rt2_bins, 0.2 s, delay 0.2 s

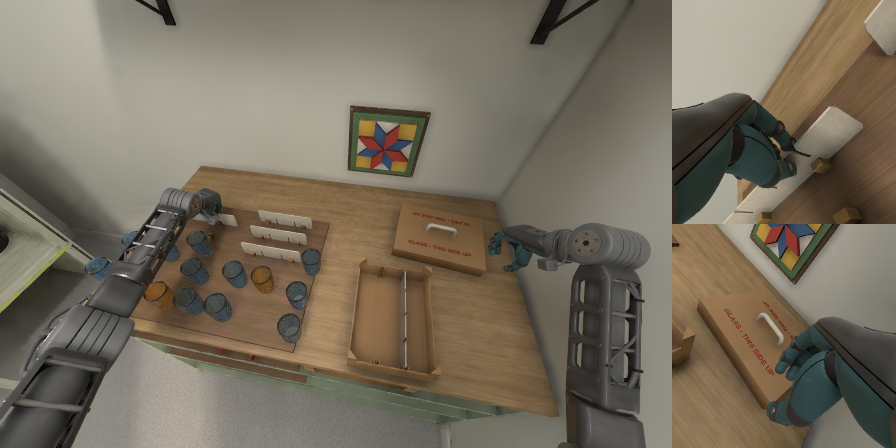R 665 -299 1035, 0 0 -100, 92 40 0, 34, tips 15 22 124, 23 71 125, 6 71 125, -10 41 67. L 710 583 921, 7 35 -93, -100 -1 -8, 0, tips 16 -40 124, 28 -52 125, 4 -52 124, -10 -38 59. Base. Camera 235 19 1574, 63 16 -76, 24 -97 0

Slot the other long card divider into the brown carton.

0 128 128 128 128 128 128 165 128 128 128 128 128 128 128 128 128 128 128 128 121 111 155 128 127 126 255 128 128 128 128 128 128 128 128 128 128 128 128 128 128 128
